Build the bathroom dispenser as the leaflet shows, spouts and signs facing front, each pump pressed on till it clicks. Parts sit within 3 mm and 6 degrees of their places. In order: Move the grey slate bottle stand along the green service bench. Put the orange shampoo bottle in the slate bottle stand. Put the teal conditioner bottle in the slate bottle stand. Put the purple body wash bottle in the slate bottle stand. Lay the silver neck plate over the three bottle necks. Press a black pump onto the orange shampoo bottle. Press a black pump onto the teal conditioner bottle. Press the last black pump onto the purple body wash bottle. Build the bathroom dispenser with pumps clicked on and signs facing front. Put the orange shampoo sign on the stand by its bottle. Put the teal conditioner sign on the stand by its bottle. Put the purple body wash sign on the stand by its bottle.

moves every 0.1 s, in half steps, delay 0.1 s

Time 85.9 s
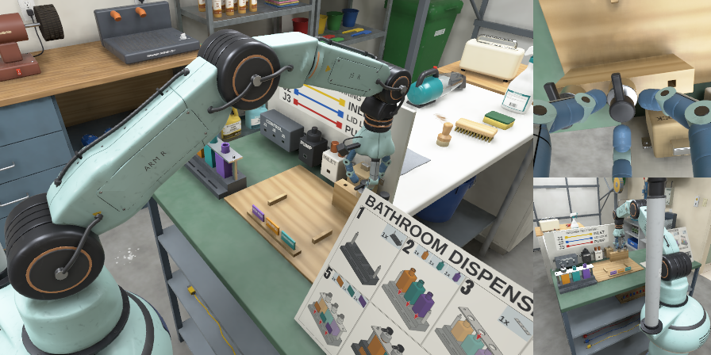C535 R560638435500600500503500600029t500478647i519511647m480511647e488554391

Rt500508497i489493495m511494495
Rt500515492i480488488m519489488
Rt500515492
R500488500t500517491i479488486m520489487
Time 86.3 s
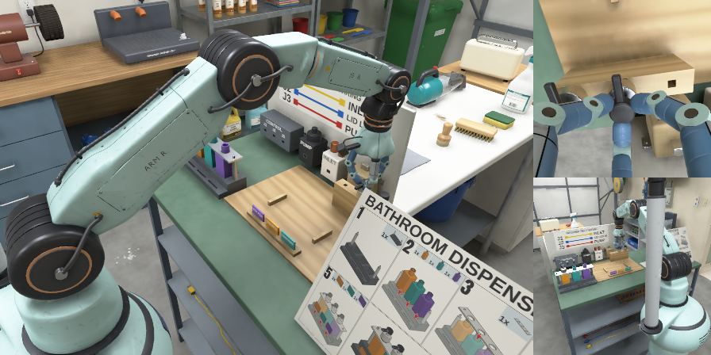C535 R560638435500600500503500600018t500483646i515508646m485508645e488554391

R500468500m521488487
R500446500t500517491i478487485
R500428500m522488486
R500428500
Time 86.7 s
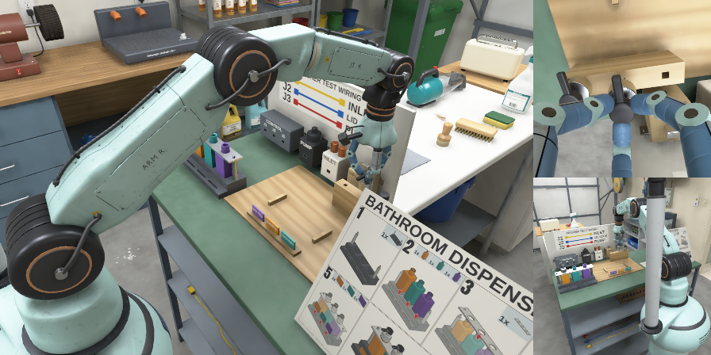C535 R560629435500600500503500600017t500483645i514508645m485508645e487552391

R500440500
R500462500
R500484500
hold
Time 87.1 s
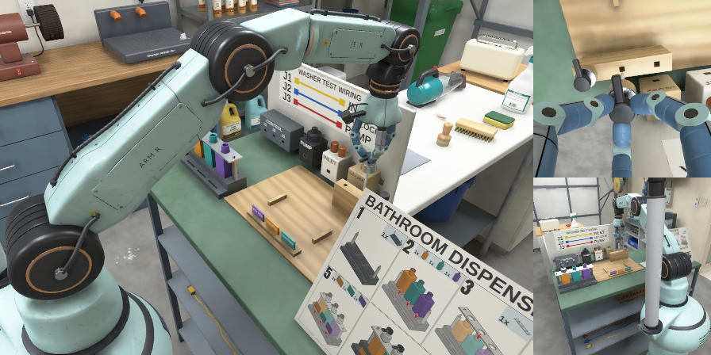C535 R560618434500600500503500600017t500483645i514508645m485508645e486550390

hold
R479496512
R453492527
R429486537
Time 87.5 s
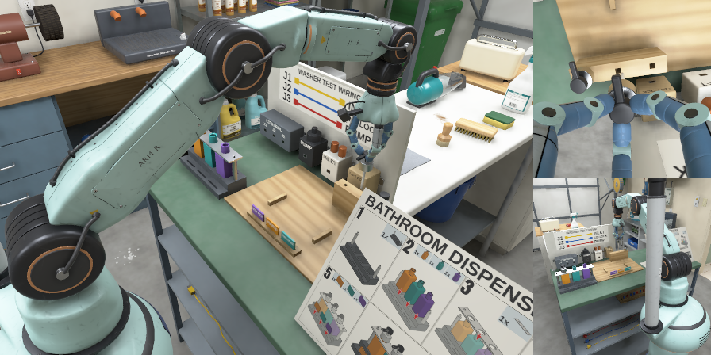C535 R557618436500600500503500600017t500483645i514508645m485508645e484549390

R415484544
R408482550t500519490i477487484m523487485
R408482550t500521488i474485481m526485482
R408482550t500524486i471483478m529484479
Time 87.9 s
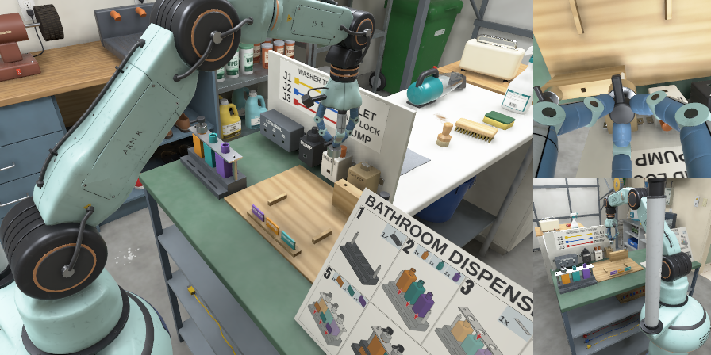C535 R541615445501600500503500600017t500483645i514508645m485508645e473540392

R408484550t500525485i470483476m530483477
R407484550t500524485
R405482551i470483477m529483478
R407482550t500521488i473484481m527485481
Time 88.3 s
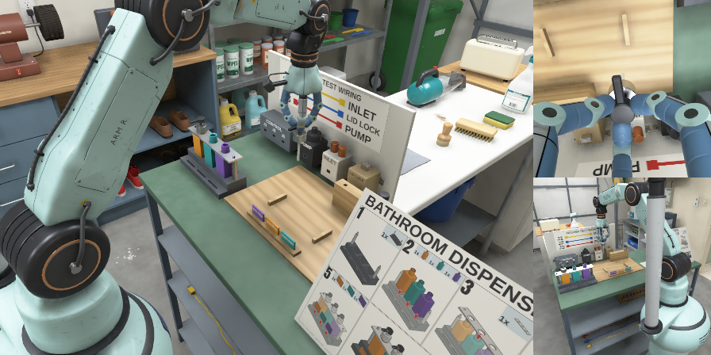C535 R518611458501600500503500600017t500484645i514508645m486508645e462533394

R408482550500500500500t500516491i479487486m521488486
R407484550
R407486550t500518490i476486484m523486485
R408486550t500518491i477487485m522487486
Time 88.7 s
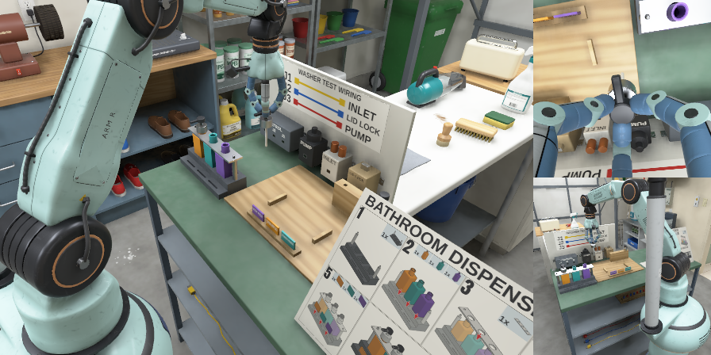C535 R497607469501600500503500600017t500484645i514508645m486508645e452530396

R405486551
R405492551501498502500t500519490i476486484m524486484
R408496550t500518490i478487485m522488485
R416502546t500519489i477486484m523487484
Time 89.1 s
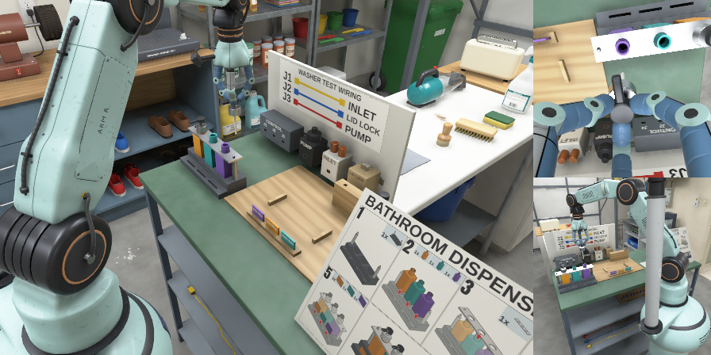C535 R476605481501600500502500600017t500483645i514508645m485508645e444530400

R425510542t500517491i478488486m522488486
R451520527500500500500
R475526512
R491518504
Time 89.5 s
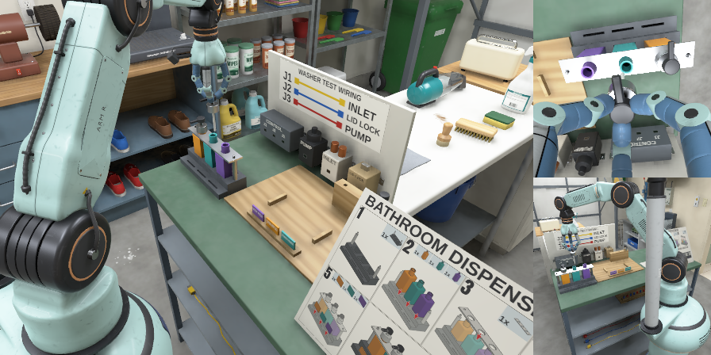C535 R463608488501600500502500600017t500483645i514508645m486508645e439532406

hold
hold
Ri478487486
hold
R500502500501500502500
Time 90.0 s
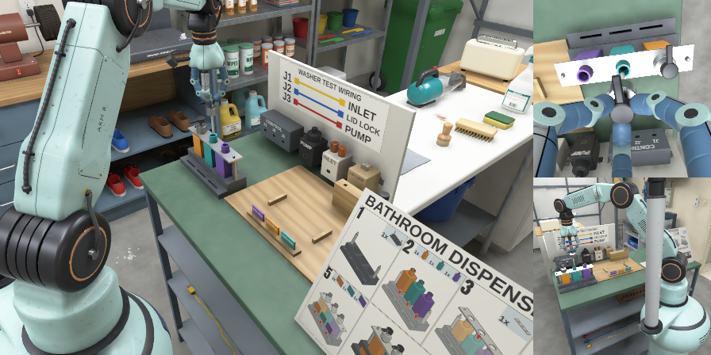C535 R462609489501600500502500600017t500483645i514508645m486508645e439533406

R499508503
R501522502
R500538500
R499550498
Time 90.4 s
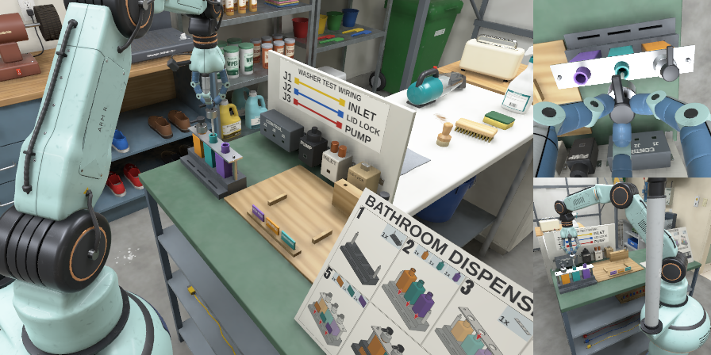C535 R462612489500600500502500600017t500483645i514508645m486508645e439533407

R500554500
R500548500
R500538500
R500520500
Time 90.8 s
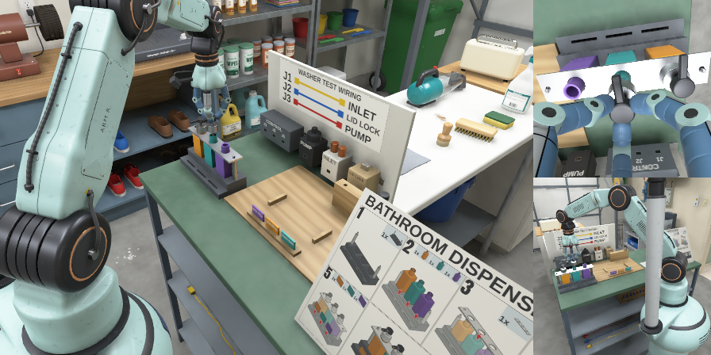C535 R462623489500600500502500600017t500483645i514508645m486508645e440535409

hold
hold
R499504498499500503500
R499508498
R500512500
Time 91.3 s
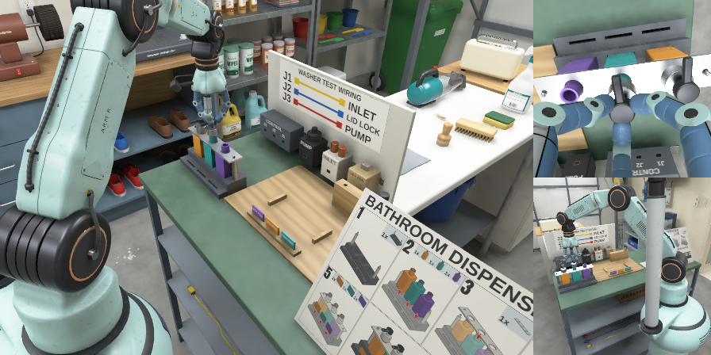C535 R462625489500600500502500600017t500483645i514508645m486508645e440536410

R498514501
R498516501
R500520500
R502524499
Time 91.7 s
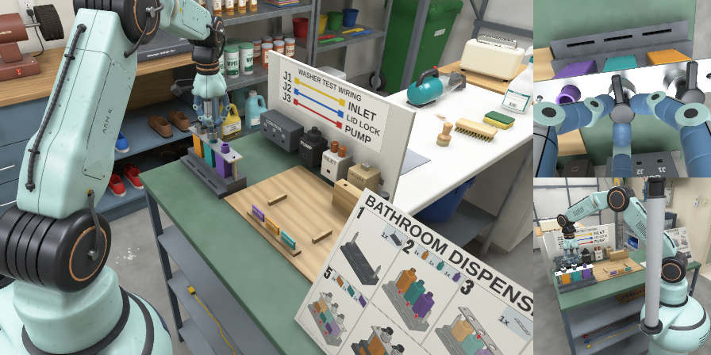C535 R462628489499600500502500600017t500483645i514508645m486508645e440537410

R500524500
R500530500t500520489i475486483m524485484
R500536500t500523487i471484479m528484480
R500534500t500525484i468482474m531482475
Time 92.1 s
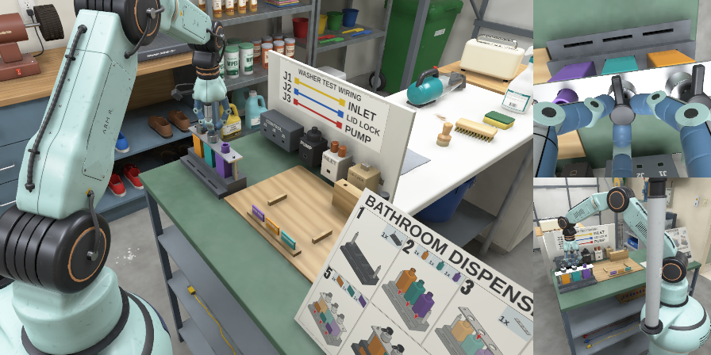C535 R462631489499600501502499600017t500484645i514508645m486508645e441538411

R500532500t500526483i467481473m532481474
R500522500t500527483i467480472m533481473
R500508500
R500500500
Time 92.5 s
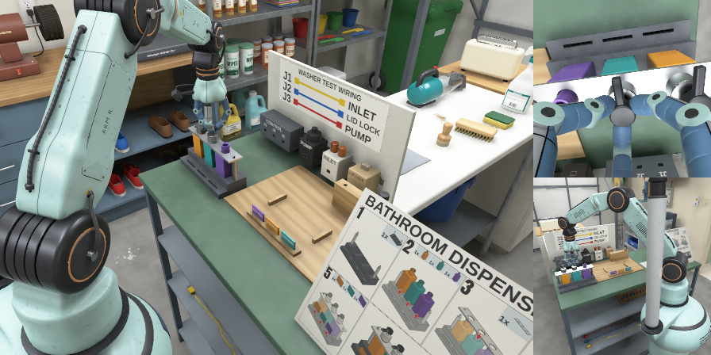C535 R462631489499600501502499600016t500485644i514508644m486508644e441538411

R500494500
R500492500
Rt500523486i471484478m528484479
Rt500520489i475486483m524486484
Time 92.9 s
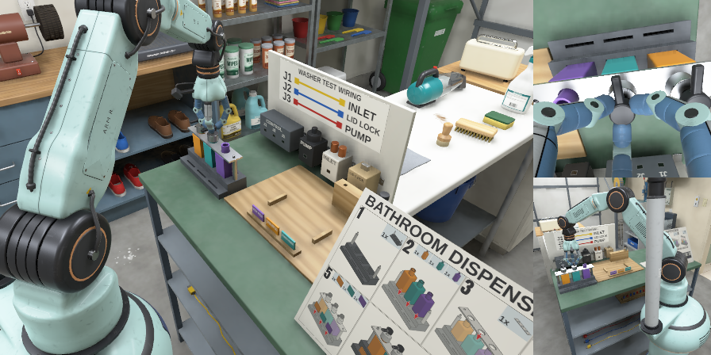C535 R462630489499600500502500600016t500484645i514508645m486508644e440537411

hold
R500500500
R500502500
R500506500
hold
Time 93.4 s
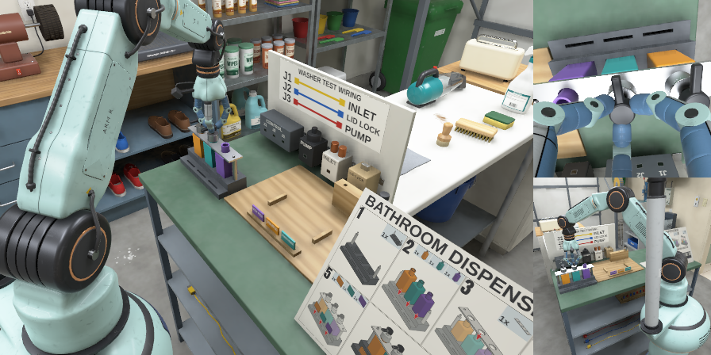C535 R462630489499600500502500600017t500484645i514508645m486508645e440537411

Rt500521488i473485481m527485482
Rt500521489i474485482m526486483
Rt500520489i475486482m525486483
Rt500515492i480489488m519489488
Rt500505498i493496497m507496497
Rt500499500i501500500m499500500
Rt500497500i502501500m498501500
Rt500495500i504502500m496502500
Rt500491500i508505500m493504500
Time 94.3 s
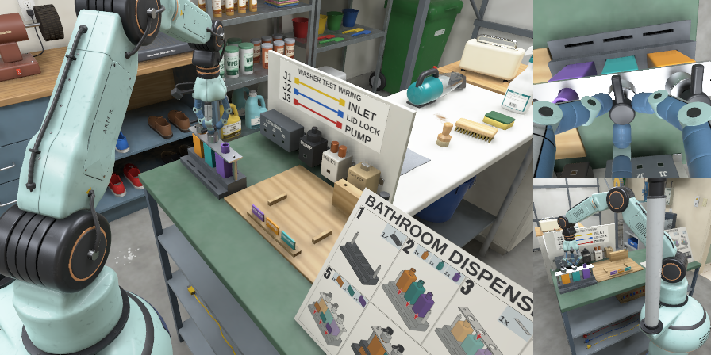C535 R462631489499600500502500600022t500481645i517509646m483509645e440537411

Rt500493501m493504501
Ri505503501
R500496500
R502480499m499501501
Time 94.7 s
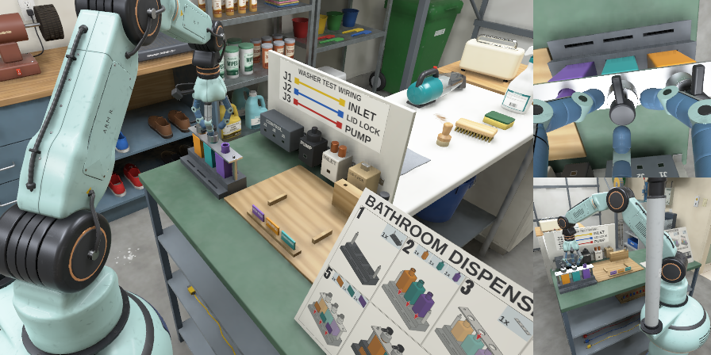C535 R462631489499600500502500600038t500473646i524514646m477513646e441538411

R507462496t500499500
R526458485
R546468471
R568480457
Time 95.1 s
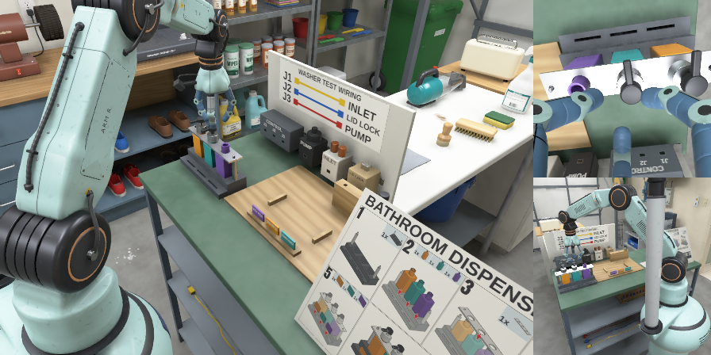C535 R464624488499600500502500600040t500472646i524514647m476514647e441535408

R584488450
R590496447
R588500448
R590504447
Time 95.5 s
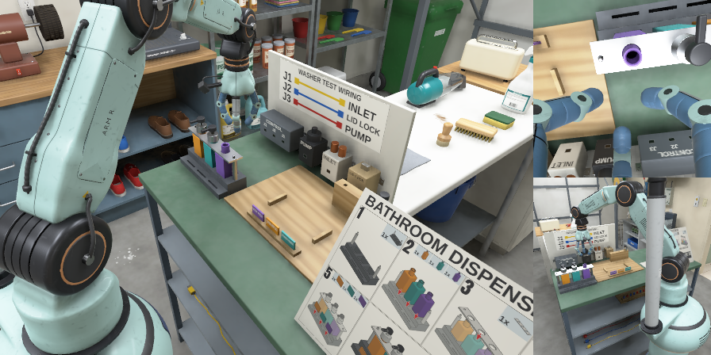C535 R484621476499600500502500600040t500472646i524514647m476514647e447532402

R590508447
R592508446
R590510447
R590512447501500497500
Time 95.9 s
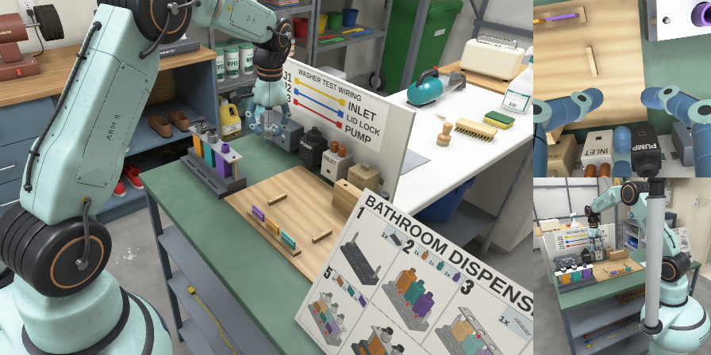C535 R504623463498600500502500600040t500472646i524514647m476514647e455532397

R588512448
R588512448499500498500
R590512447
R590512447
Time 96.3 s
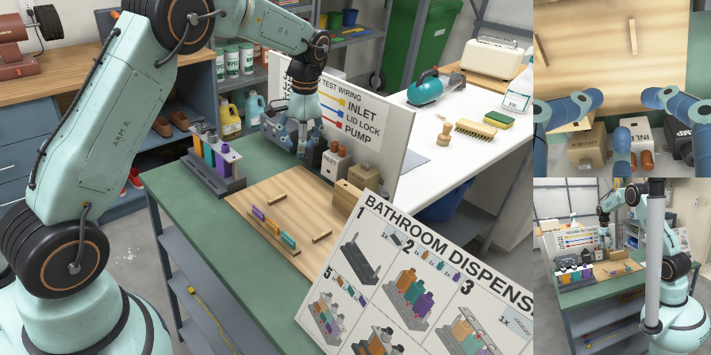C535 R523625452499600500502500600040t500472646i524514647m476514647e464535394

R588512448
R588512448
R590512447
R588514448
